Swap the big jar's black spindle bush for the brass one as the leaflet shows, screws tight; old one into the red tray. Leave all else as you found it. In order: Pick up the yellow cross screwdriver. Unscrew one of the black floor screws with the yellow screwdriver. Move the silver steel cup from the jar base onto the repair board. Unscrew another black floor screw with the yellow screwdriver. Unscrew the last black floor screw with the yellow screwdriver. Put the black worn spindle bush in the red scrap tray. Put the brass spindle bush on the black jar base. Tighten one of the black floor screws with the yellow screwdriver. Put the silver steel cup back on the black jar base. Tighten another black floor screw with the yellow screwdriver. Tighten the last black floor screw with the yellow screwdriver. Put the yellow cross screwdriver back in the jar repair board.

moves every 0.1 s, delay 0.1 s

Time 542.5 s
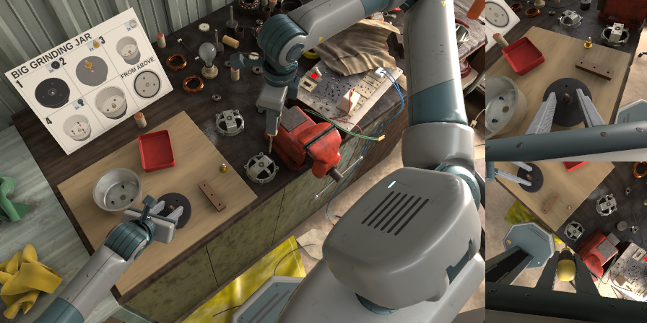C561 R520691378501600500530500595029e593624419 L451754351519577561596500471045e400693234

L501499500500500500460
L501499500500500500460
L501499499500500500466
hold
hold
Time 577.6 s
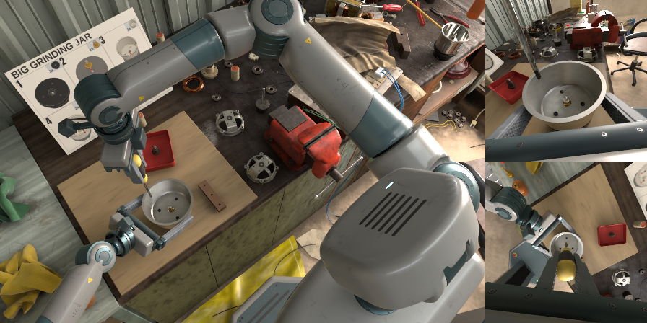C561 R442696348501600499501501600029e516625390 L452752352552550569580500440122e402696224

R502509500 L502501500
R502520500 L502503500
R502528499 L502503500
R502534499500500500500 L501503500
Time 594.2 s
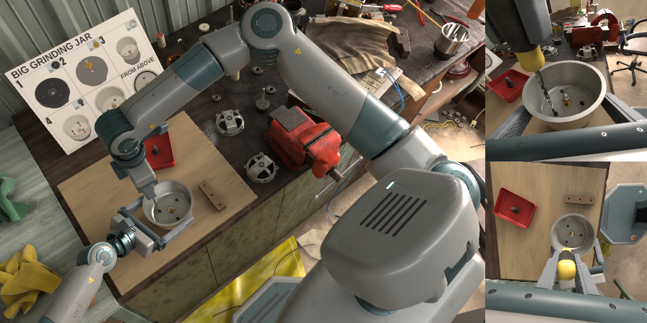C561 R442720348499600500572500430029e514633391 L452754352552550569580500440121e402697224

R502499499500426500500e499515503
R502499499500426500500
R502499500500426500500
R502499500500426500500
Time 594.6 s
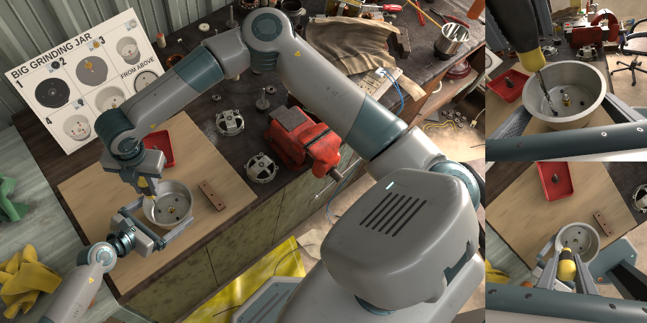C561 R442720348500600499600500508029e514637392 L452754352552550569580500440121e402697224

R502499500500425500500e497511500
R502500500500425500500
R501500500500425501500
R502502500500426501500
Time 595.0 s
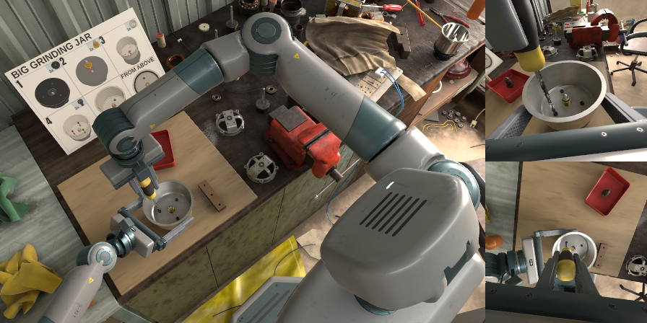C561 R442720348501600499550501586029e514641393 L452754352552550569580500440121e402697224

R502504501500433500500
R502506500500454500500
R501507500500483500500
R501505500500520500500e499501499
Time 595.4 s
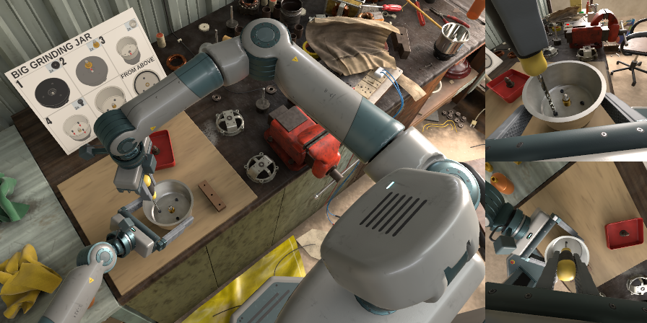C561 R442722348501600500505500600029e513644393 L452754352552550569580500440121e402697224

R501502499500548501500e500495499
R501502499500565501500
R501502499500572501500
R500502499500575500500
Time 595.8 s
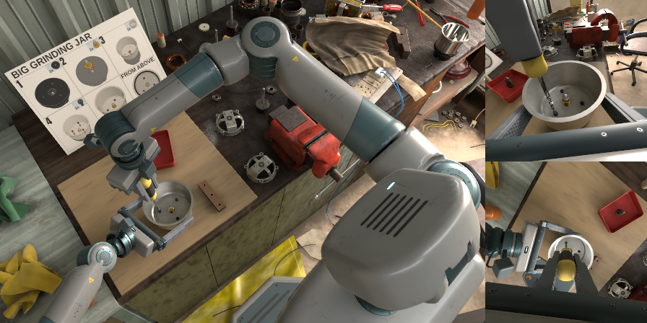C561 R442722348501600500570500572029e513642392 L452754352552550569580500440121e402697225

R500502500500576501500
R500502500500576501500e501492499
R501502500500575501500
R501502500500575501500
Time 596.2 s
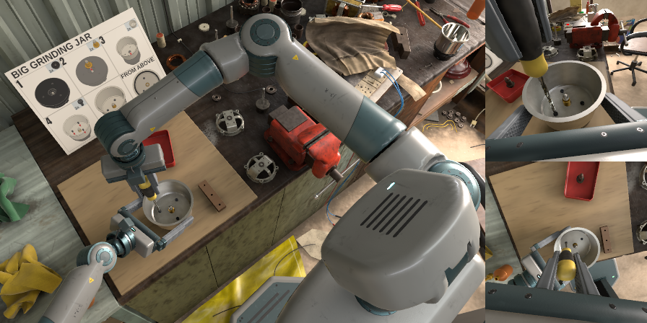C561 R442722348501600499600499495029e513639392 L452754352552550569580500440121e402697225

R501502500500575501500e500488497
R500502500500576501500
R500502500500576501500
R500502500501575501500
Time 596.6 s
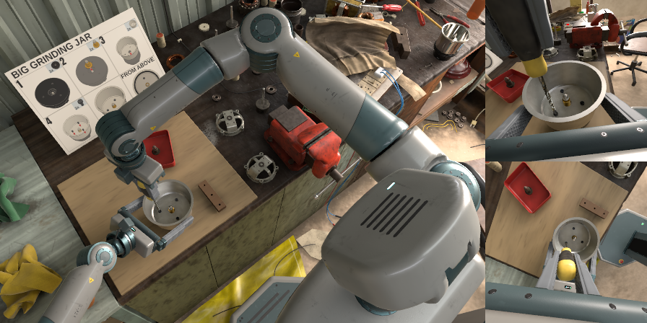C561 R442722348500600499570499428029e513635391 L452754352552550569580500440121e402697225

R501502500501575501500
R501502500500575501500
R501502501500576501500e498486493
R501502501500576501500
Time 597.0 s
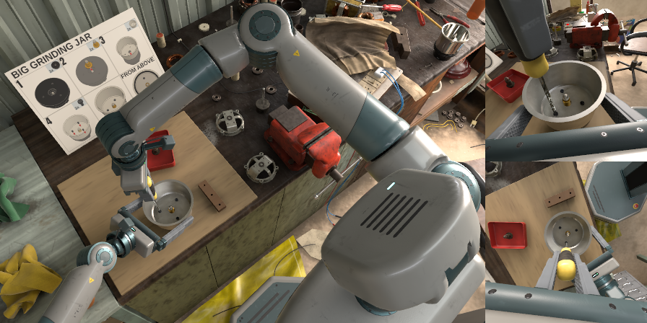C561 R442722348500600500481500402029e513631389 L452754352552550569580500440121e402697225

R501502500500576500500
R501502500501576500500
R501502500501577500500
R502502500501578500500
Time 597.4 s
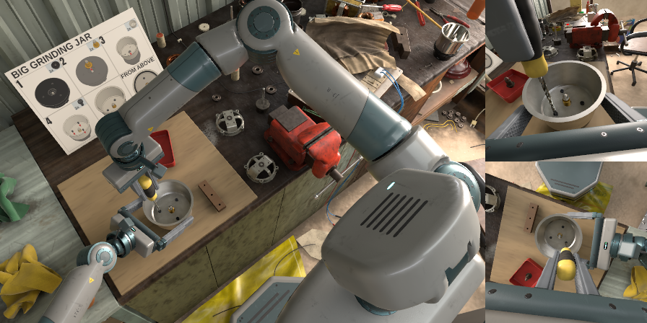C561 R442722348500600501419501441029e512625386 L452754352552550569580500440121e402697225

R502502500500579501500e496481486
R502501500500570501500
R502500500500547500500
R501498500500515500500
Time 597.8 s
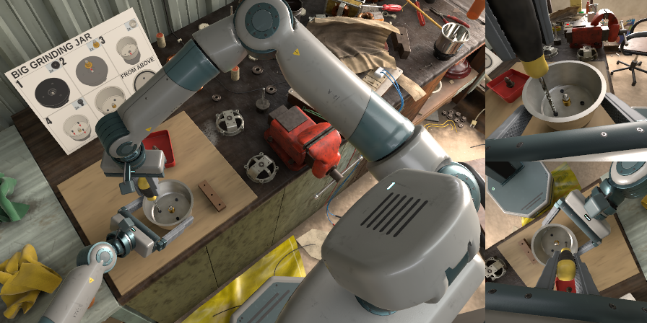C561 R442722348500600500401500515029e512619382 L452754352552550569580500440121e402697225

R501494500500477500500
R501491500500448501500
R501492500500431501500
R502495500500425501500
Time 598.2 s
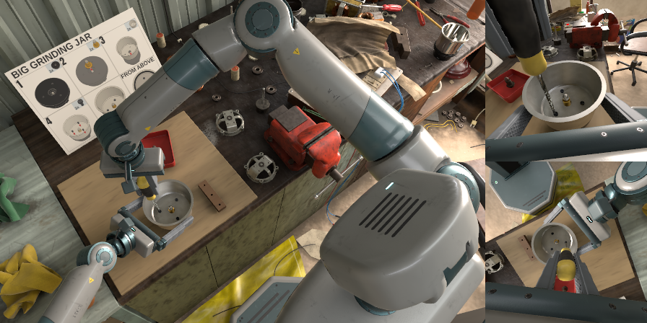C561 R442720348500600501404500473029e513621384 L452754352552550569580500440121e402697225

R501498499500424500500
R501499500500425500500
R501499500500426500500e500518508
R501499500500426501500
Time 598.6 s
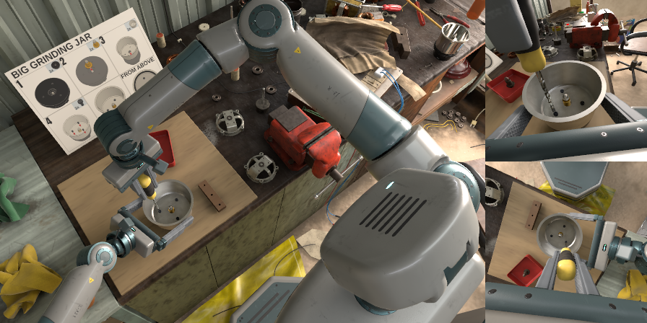C561 R442720348500600500468500405029e513627388 L452754352552550569580500440121e402697224

R501499499500426501500
R502499499500426501500
R502499500500426500500
R502499500500426500500
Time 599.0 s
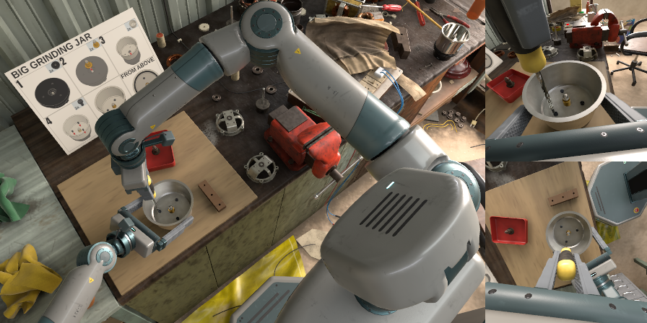C561 R442720348499600500550500413029e514633391 L452754352552550569580500440121e402697225

R501499499500425500500e499515503
R501499500500425500500
R502499499500425500500
R502499500500426500500
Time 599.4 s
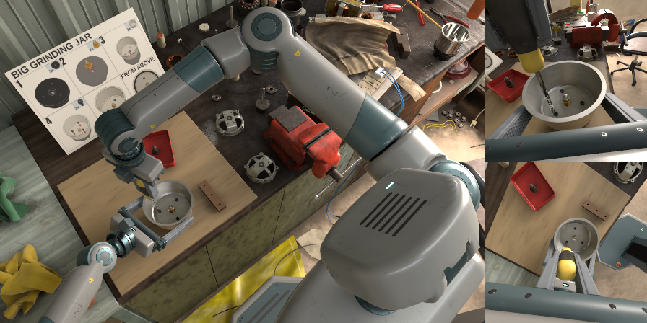C561 R442720348500600499598500481029e514637392 L452754352552550569580500440121e402697224

R502499500500426501500
R502499500500426500500e499510501
R502499500500426500500
R502499500500426500500
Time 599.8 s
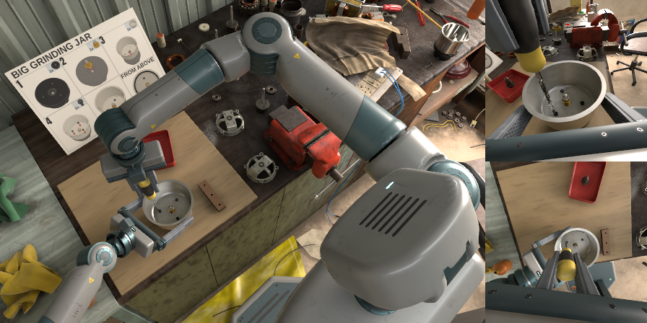C561 R442720348500600499585500552029e514641393 L452754352552550569580500440121e402697224

R502501500500426500500
R501502500500425501500
R502504500500436501500
R502506500500458501500
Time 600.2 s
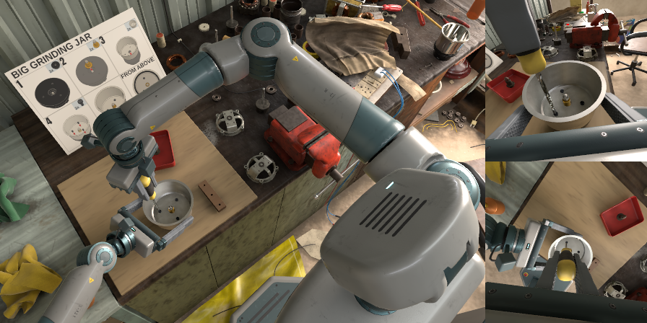C561 R442721348501600499519501598029e514645393 L452754352552550569580500440121e402697224

R502506500
R501504500
hold
R501503499500500500500
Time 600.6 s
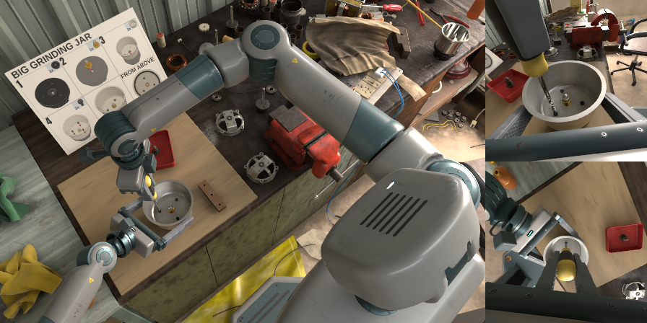C561 R442722348501600500501500600029e514646393 L452754352552550569580500440121e402697225

hold
hold
R501502500499524501500e501500501
R501502500499548501500
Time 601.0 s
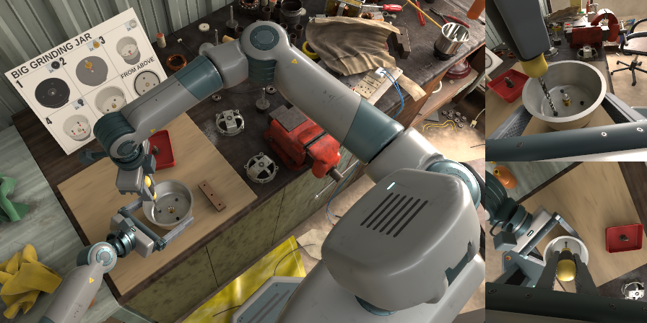C561 R442722348501600500506500600029e513645393 L452754352552550569580500440121e402697225

R501501500499566501500
R501501500500573501500e500493499
R501501499500575501500
R501501499500575501500
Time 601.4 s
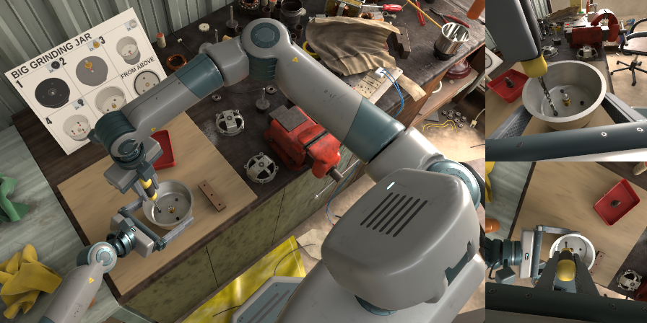C561 R442722348501600499574500567029e514643393 L452754352552550569580500440121e402697224

R500501500500575501500
R500501500500575501500e500491498
R500501500500576501500
R500501500500576501500
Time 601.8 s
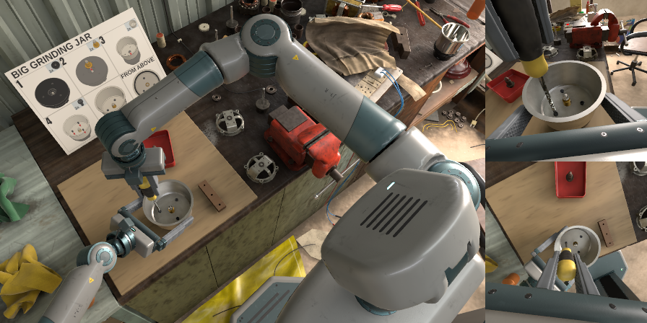C561 R442722348501600499599499489029e514640392 L452754352552550569580500440121e402697224

R501501500500576501500
R501501500500576501500
R501501500500575501500e499489496
R500501500500575501500
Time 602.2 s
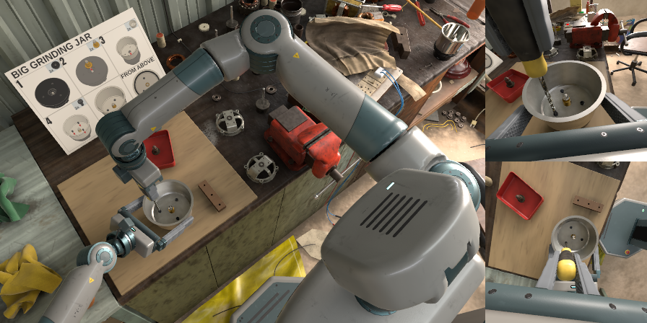C561 R442722348500600499556500417029e514636391 L452754352552550569580500440121e402697225

R500501500501575501500
R500501500501576500500
R501501500501576501500
R501501501500576501500e498485493
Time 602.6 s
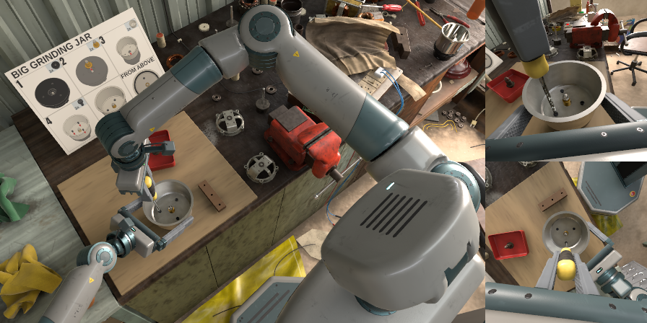C561 R442722348500600500475500403029e513632389 L452754352552550569580500440121e402697225

R502501501500576501500
R501501501500577501500
R501501500501577500500
R501501500501578500500
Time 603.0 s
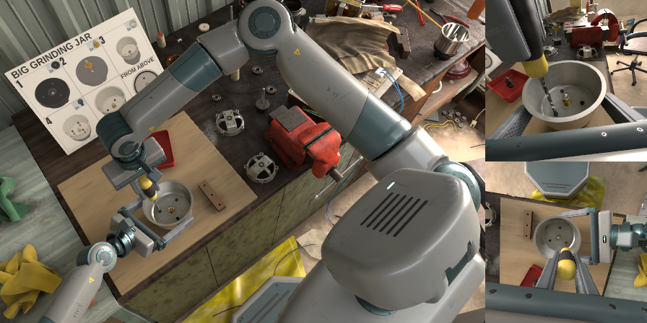C561 R442722348500600500406500466029e513626387 L452754352552550569580500440121e402697225

R501501500501573500500
R502500500501552500500
R502498500500523501500
R501494500500484501500
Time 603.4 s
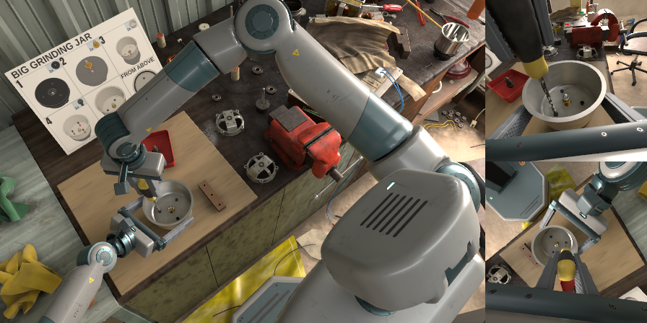C561 R442722348501600501402501519029e512622384 L452754352552550569580500440121e402697225

R501491500500452500500e502508506
R501491500500433500500e502513508
R501495500500426500500e503516510
R501498500500424501500e502520511
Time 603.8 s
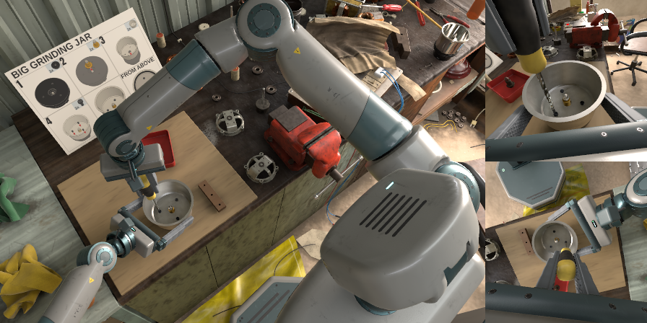C561 R442720348500600501415500448029e513625386 L452754352552550569580500440121e402697224

R501499500500425501500
R501499500500425501500
R501499500500426500500
R501499500500426500500e501515506
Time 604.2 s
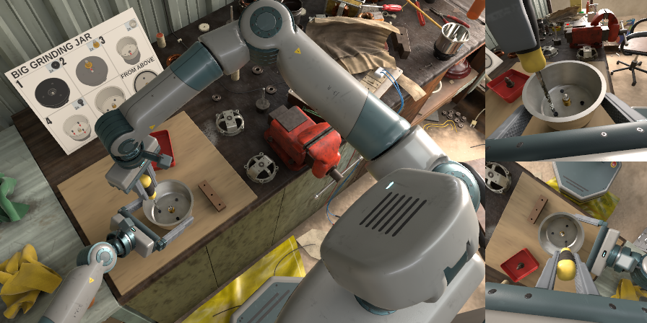C561 R442720348499600500474500403029e514631390 L452754352552550569580500440121e402697224

R501499500500426500500
R502499499500426501500
R502499499500426500500
R502499500500425500500
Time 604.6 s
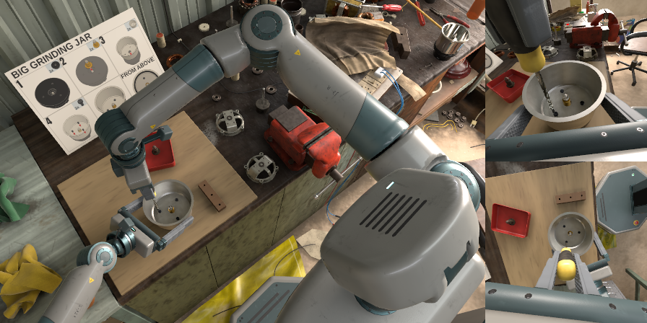C561 R442720348499600499564500423029e514635391 L452754352552550569580500440121e402697225

R502499499500425500500
R502499500500426500500
R502499500500426501500e498511501
R502499500500426500500
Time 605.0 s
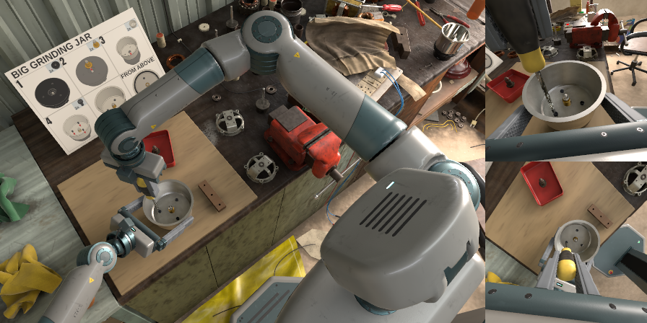C561 R442720348500600499599500487029e514640393 L452754352552550569580500440121e402697224

R501499500500426500500
R502499500500426500500
R502499500500425500500
R502499500500425501500
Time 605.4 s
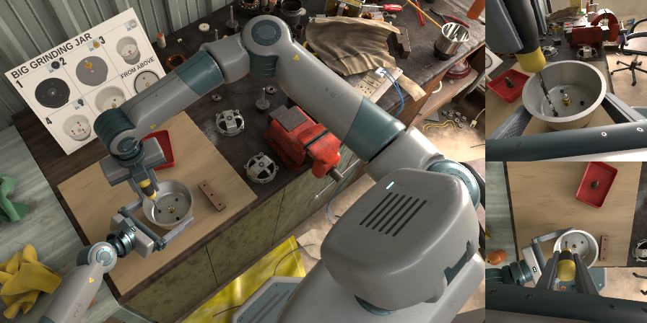C561 R442720348501600499568500574029e514643393 L452754352552550569580500440121e402697225

R502502500500425501500e497509499
R501505500500433500500
R501506500500454500500
R501506500500483500500
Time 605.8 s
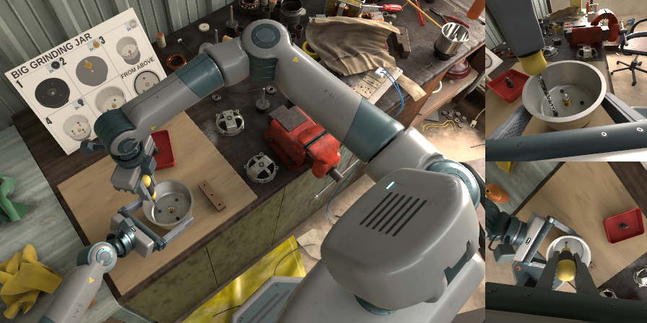C561 R442722348501600499506501600029e514646393 L452754352552550569580500440121e402697224

R502504500500520501500
R501502499500548501500
R501502499500566501500
R501501500500572500500
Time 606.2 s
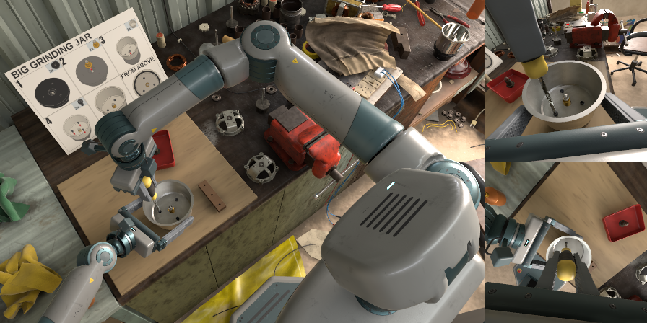C561 R442722348501600500545500590029e514645393 L452754352552550569580500440121e402697224

R501501500500574500500e500494499
R501501500500575501500
R501501500500575501500
R501501500500575501500
